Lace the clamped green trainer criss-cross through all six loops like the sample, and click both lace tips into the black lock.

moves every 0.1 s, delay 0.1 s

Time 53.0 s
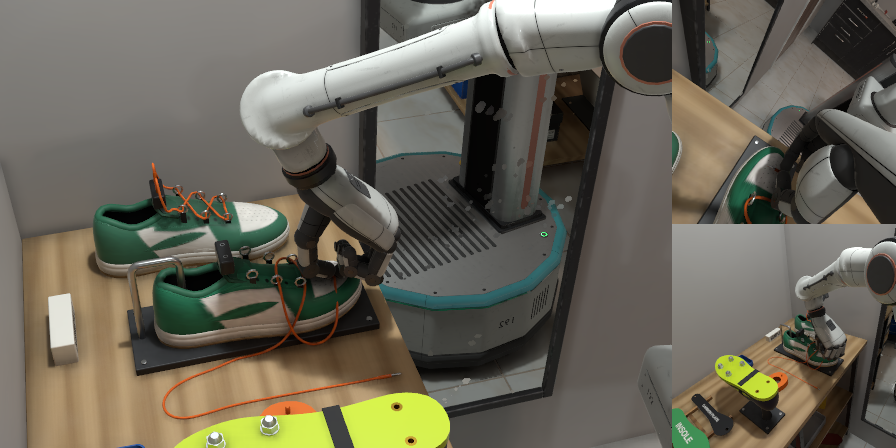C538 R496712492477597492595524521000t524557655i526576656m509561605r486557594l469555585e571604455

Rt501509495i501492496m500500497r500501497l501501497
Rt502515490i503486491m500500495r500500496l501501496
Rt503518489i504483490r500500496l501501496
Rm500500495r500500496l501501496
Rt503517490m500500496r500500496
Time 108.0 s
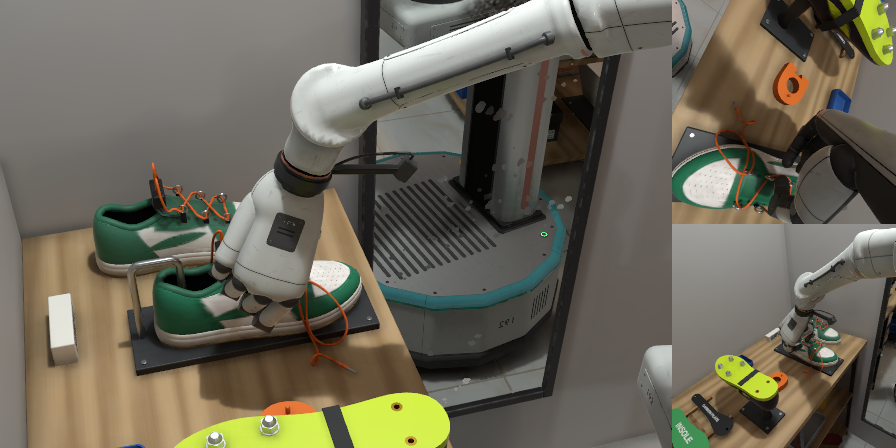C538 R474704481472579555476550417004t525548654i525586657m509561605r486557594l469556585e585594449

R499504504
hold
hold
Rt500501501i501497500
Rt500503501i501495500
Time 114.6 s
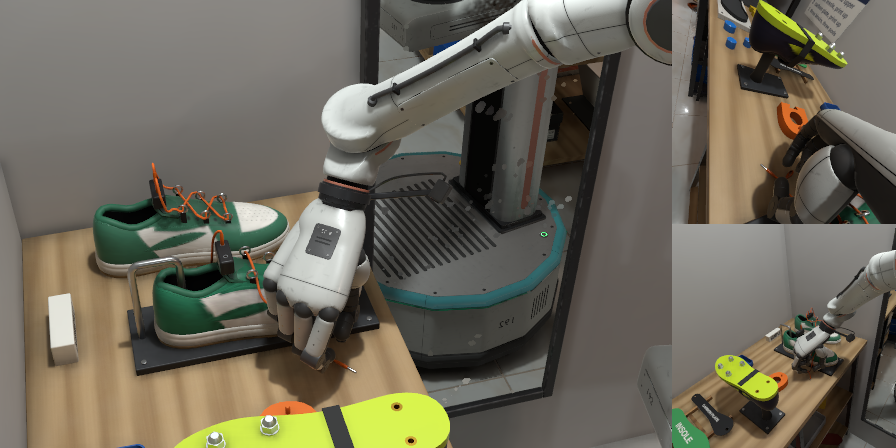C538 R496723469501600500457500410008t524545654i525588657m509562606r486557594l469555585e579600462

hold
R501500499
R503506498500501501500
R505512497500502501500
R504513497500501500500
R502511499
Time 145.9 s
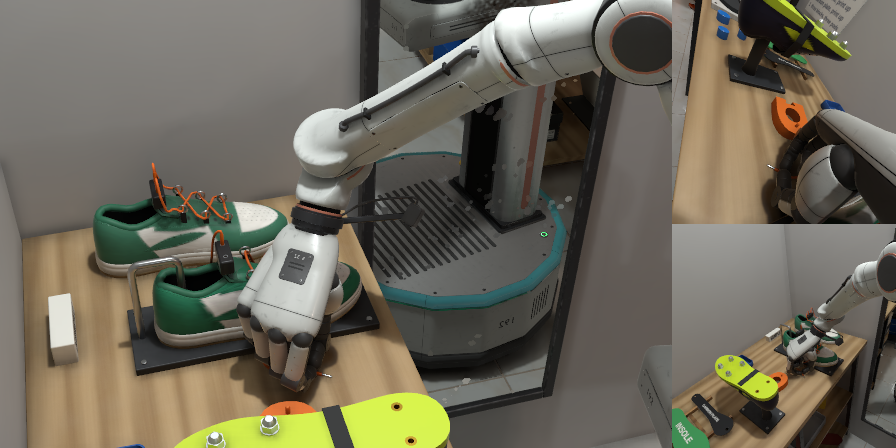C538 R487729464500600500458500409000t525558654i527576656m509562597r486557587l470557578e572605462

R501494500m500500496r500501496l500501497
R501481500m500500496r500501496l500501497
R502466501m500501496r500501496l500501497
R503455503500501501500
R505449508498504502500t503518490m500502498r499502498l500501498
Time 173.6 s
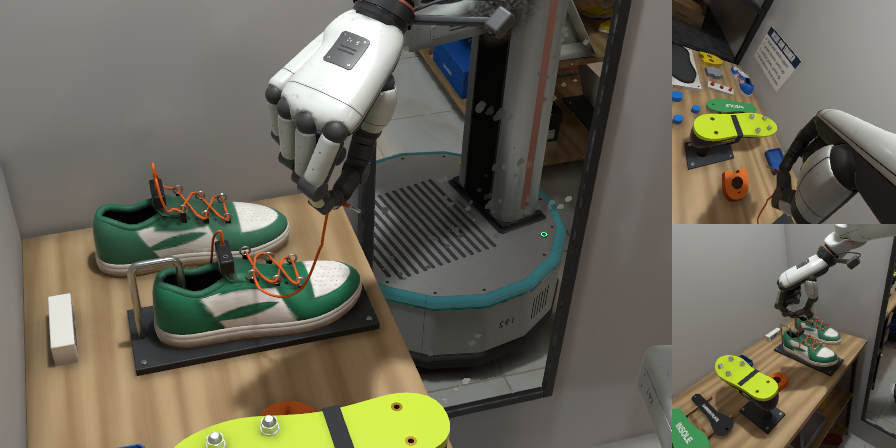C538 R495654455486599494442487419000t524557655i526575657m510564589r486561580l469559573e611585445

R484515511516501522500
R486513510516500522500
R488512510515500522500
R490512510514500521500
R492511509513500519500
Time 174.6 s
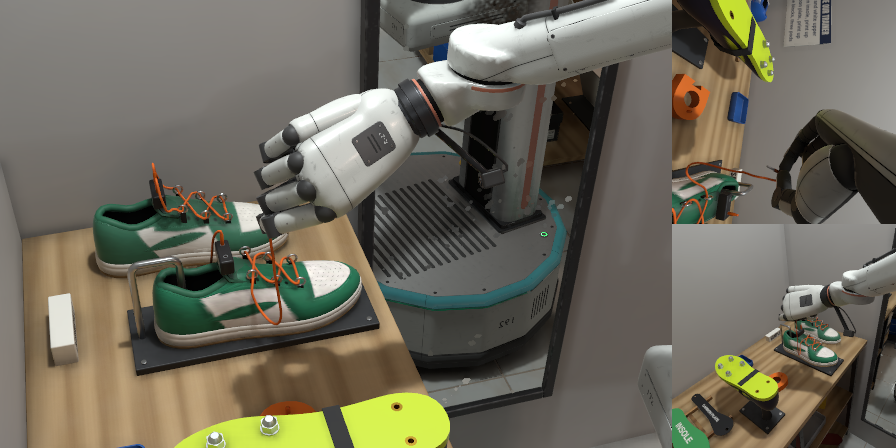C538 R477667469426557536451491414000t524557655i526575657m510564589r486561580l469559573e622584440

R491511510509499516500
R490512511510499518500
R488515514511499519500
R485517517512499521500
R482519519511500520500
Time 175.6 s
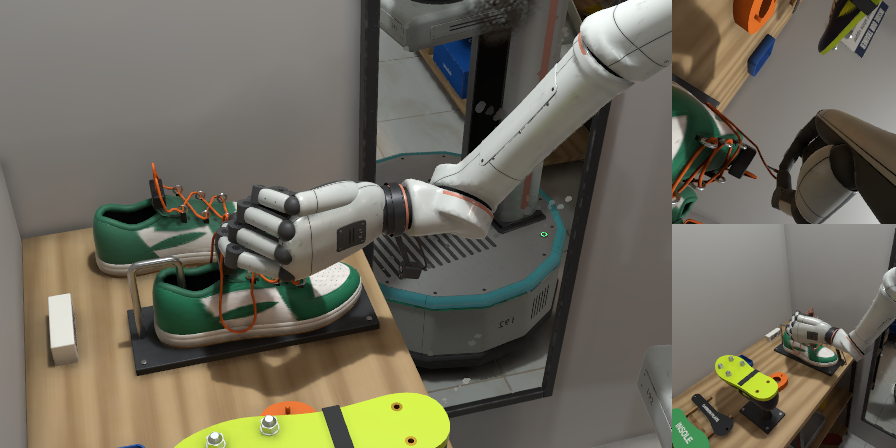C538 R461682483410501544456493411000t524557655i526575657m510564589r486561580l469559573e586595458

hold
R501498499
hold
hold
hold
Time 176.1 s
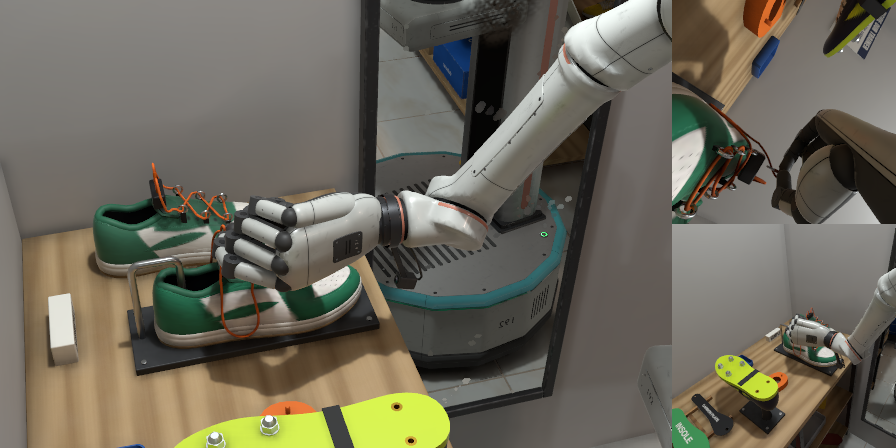C538 R461684483410501544456493411000t524557655i526575657m510564589r486561580l469559573e585596458

R501501499
R501504499499499501500
R501504500
R501503500499500500500
R501502500
R501503500
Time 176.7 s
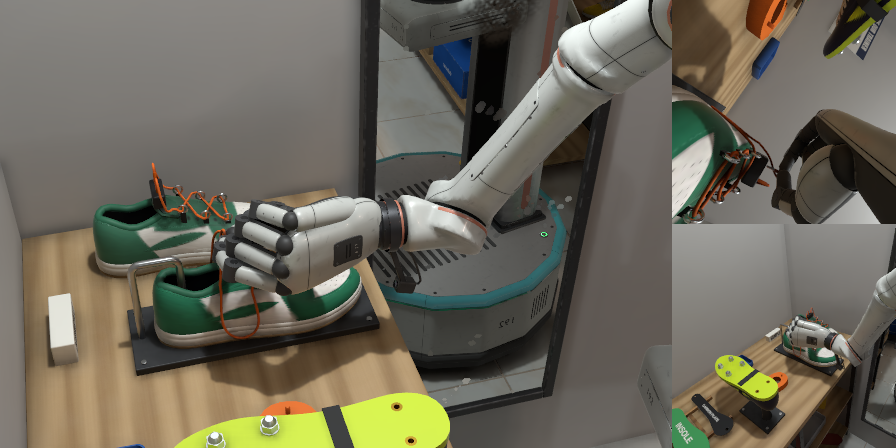C538 R461686483410501544456492410000t524557655i526575657m510564589r486561580l469559573e584597459

R501502500
R501502500
hold
hold
hold
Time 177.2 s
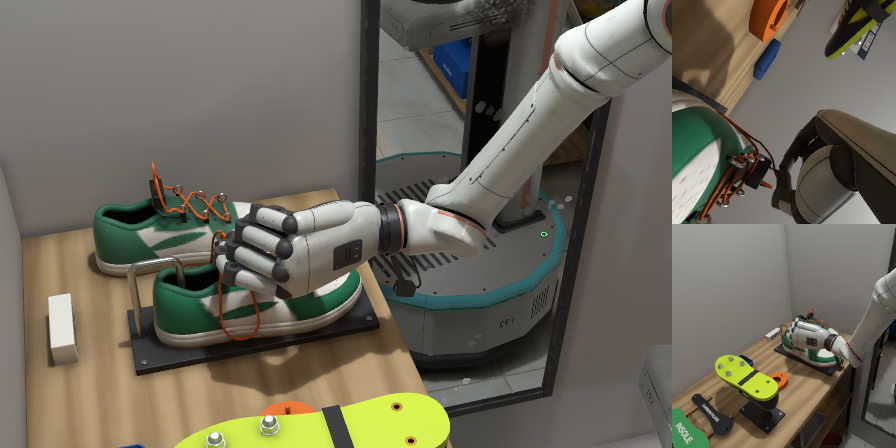C538 R461687483410501544456492410000t524557655i526575657m510564589r486561580l469559573e583597460

R502503500
R502505501
R502507501
R502507500
R502509500
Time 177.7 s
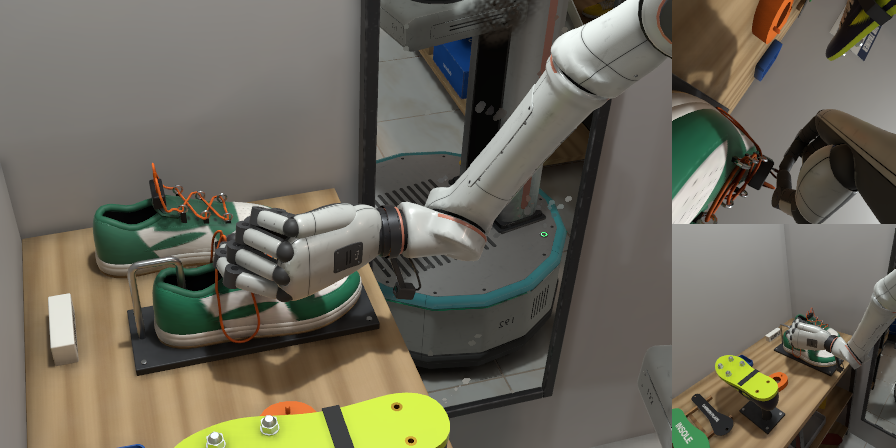C538 R461688483410500544456492410000t524557655i526575657m510564589r486561580l469559573e582598460

R502511500
R502512500
R502513500
hold
Rt505522487i505478485
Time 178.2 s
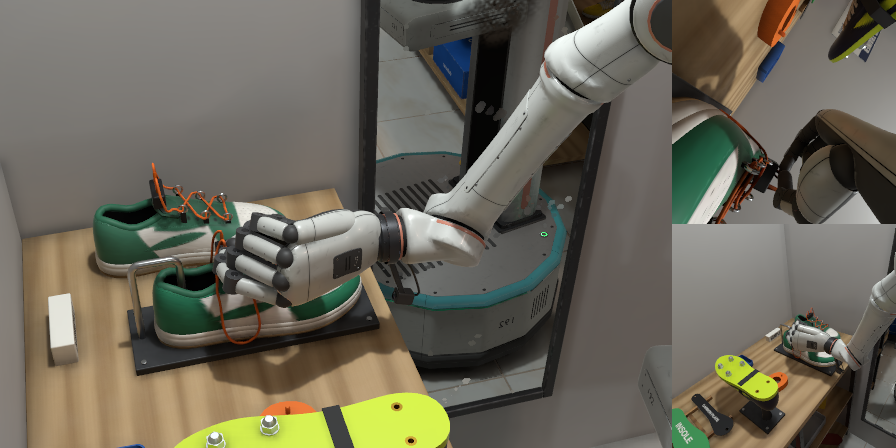C538 R461690483410500544456492410000t522558655i526575658m510564589r486561580l469559573e580599461

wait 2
R503506500
R503503500
R503500500
R503498500
hold
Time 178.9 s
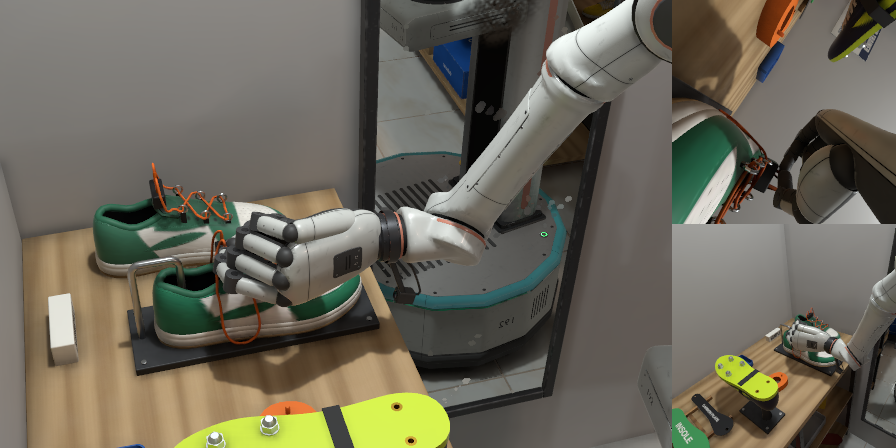C538 R461690483410501544456491411000t522558655i526575658m510564589r486561580l469559573e581599461

hold
hold
Rt504514490i503485489m500500503r500499502l501499502
Rt503500496i501500495m499498511r500496505l502496504
Rt501489500i498511499m499499509r500497512l501497510
R503500500t500487500i497513499m499498511
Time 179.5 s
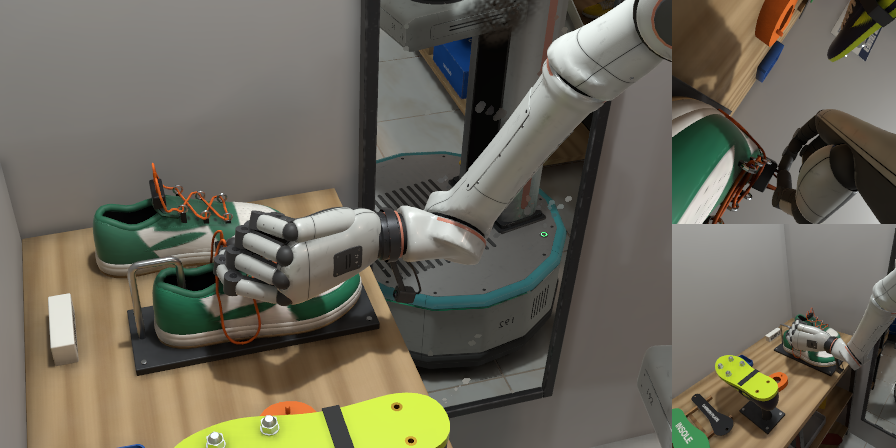C538 R461690483410501544456491411000t524557654i528576656m509562596r486558584l470557576e581599461

Rt500488501i498512501m500500508r500500507l500500506
Rt500495500i499504500m500499505r500500503
Rt500499500i499500501m500501503r500500502l500500502
R501498500
R504495498t500501500i500499500
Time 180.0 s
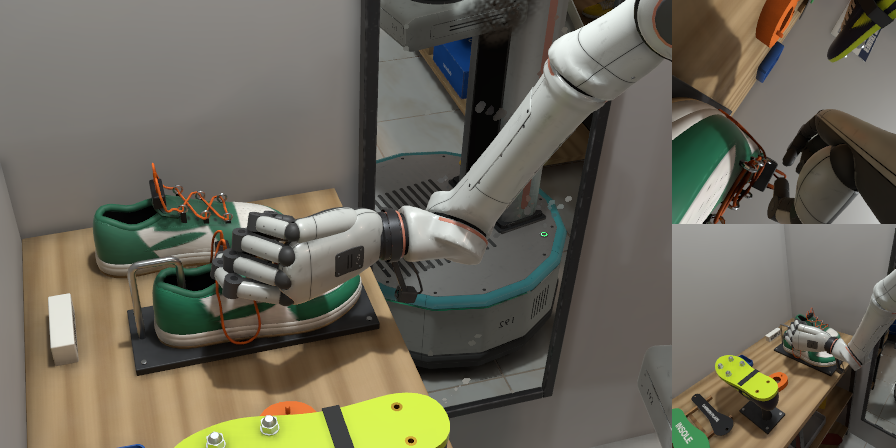C538 R462690483410501544456492410009t524545654i525589657m509561605r486557593l470556584e581599461

R508492497
R509491496
R509491496
R506494498500500501500
hold
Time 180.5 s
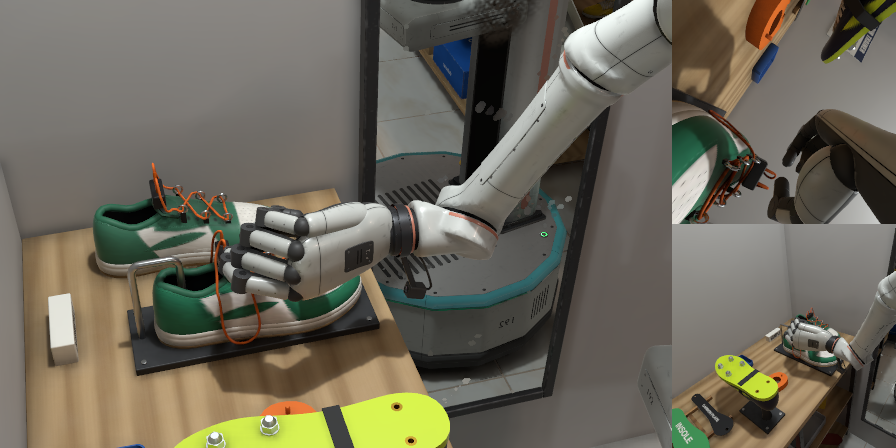C538 R465686481410501544456492410008t524546654i525588657m509562605r486557594l469556585e586596458

hold
R500499500
R502497499t500497500i499503500
R507489499500500499500t500491500i499508500
R512480499499501498500t499486502i498513501
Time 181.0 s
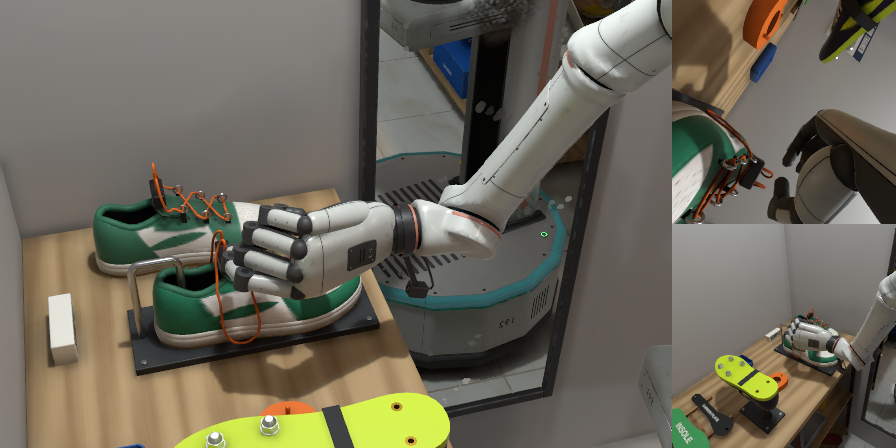C538 R465686481410500544456491410009t524545654i525589657m509562605r486557594l469556585e586596458

R513475500495503493500t496484511i497516511
R513474501491504487500t496485518i497517521
R513474505488506482500t499486518i499514518
R514476509487507480500t502491511
R512479512487507481500t501496504i500503502
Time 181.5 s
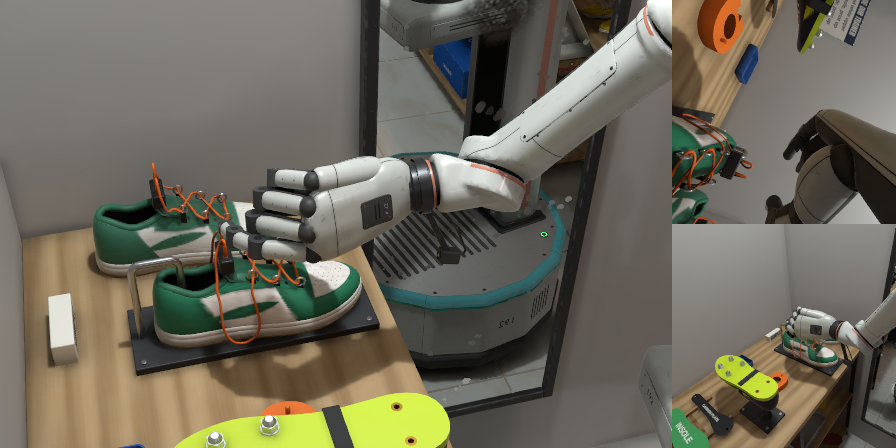C538 R473674482416526548448489415047t521520674i521615677m509562606r486557594l469556585e612585445

R509483515486508483500t501499501
R507486515487507485500t499498500
R506488513488506487500
R505489511488505488500
R505489511487505488500
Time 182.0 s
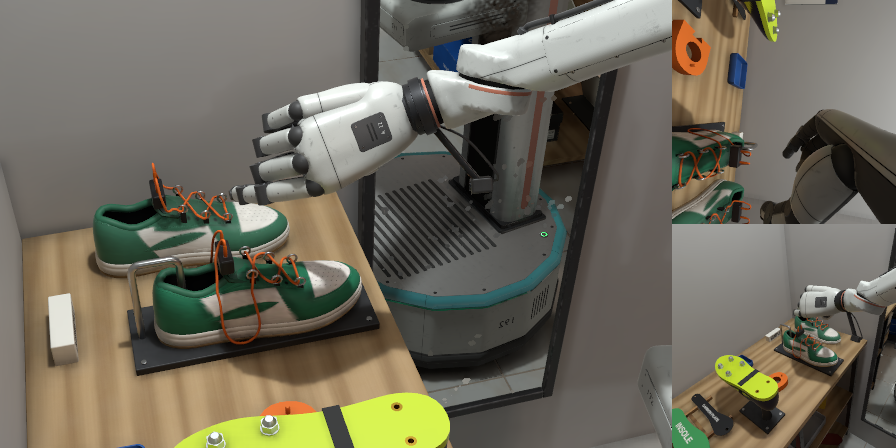C538 R478668489434559546435486425051t522517676i521617678m509562606r486557594l469556585e619584442

R506490512487505488500
R506490512487505489500
R507489513485506488500
R508488515482506487500
R509487518480506487500
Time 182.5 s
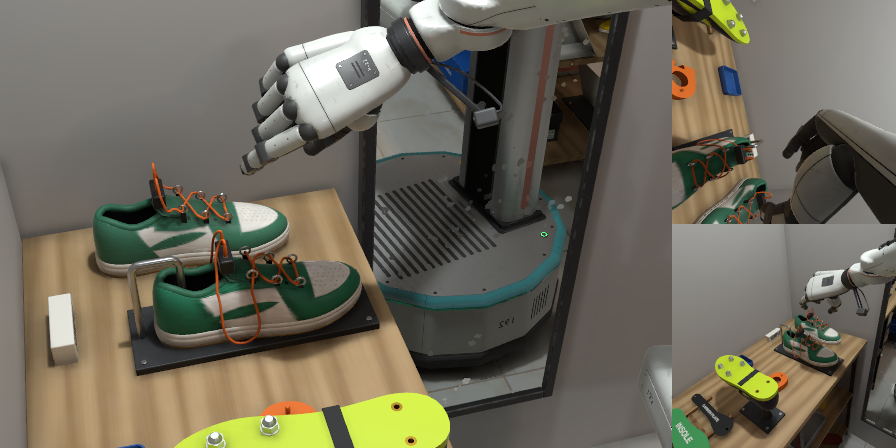C538 R482664495451580535426483435052t522517676i521617678m509562606r486557594l469556585e617584444

R511486520479506487500
R512486521481506488500
R512487519484505491500
R509489514488503494500
R505494507494501497500
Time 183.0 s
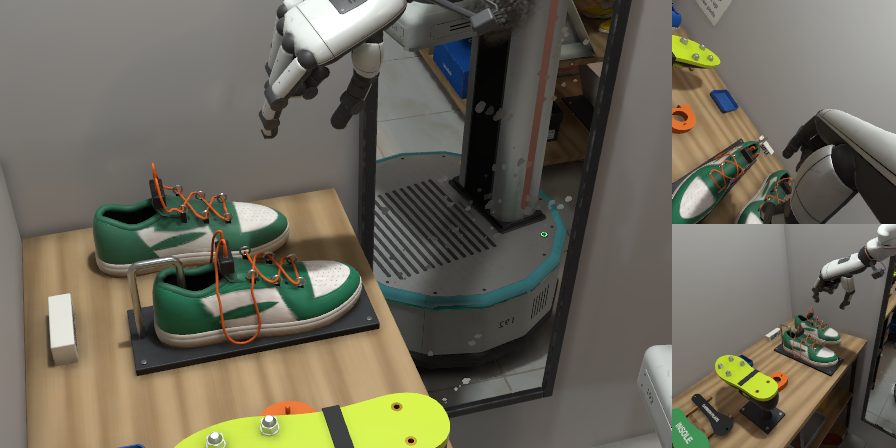C538 R489658504473596507416480450052t522517676i521617678m509562606r486557594l469556585e608587453

hold
hold
hold
hold
R501499499
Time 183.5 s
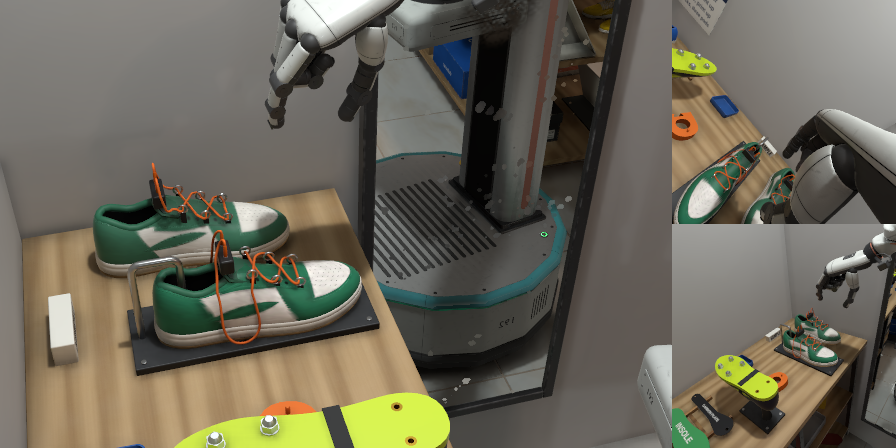C538 R491656505475597502415479452052t522517676i521617678m509562606r486557594l469556585e607587455

hold
R501499498
hold
hold
hold
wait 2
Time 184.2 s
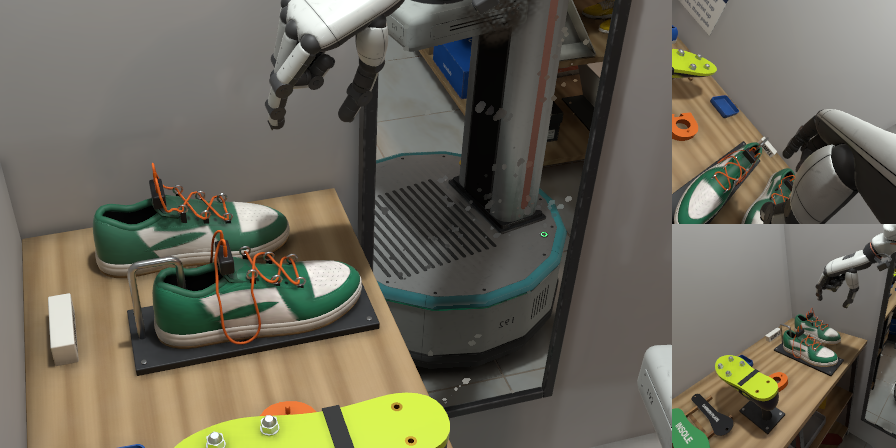C538 R491656505475597502415479452052t522517676i521617678m509562606r486557594l469556585e607587455

hold
hold
hold
hold
hold
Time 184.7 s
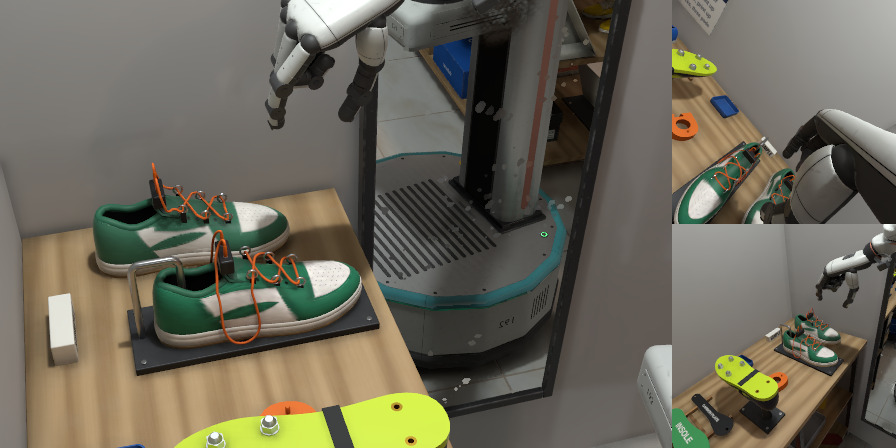C538 R491656505475597502415479452052t522517676i521617678m509562606r486557594l469556585e607587455

done
